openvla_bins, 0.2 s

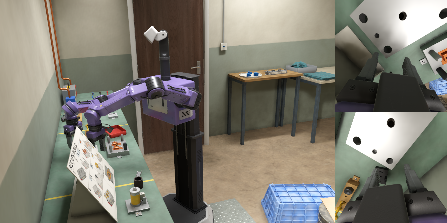R -518 184 1682, 4 95 31, -49 29 -82, 60. L -365 211 1573, 4 95 30, 49 -28 82, 60. Base. Camera 755, -4 -95 -31

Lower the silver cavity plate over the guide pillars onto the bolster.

126 135 133 128 128 128 110 129 137 122 128 126 127 108 128 128 128
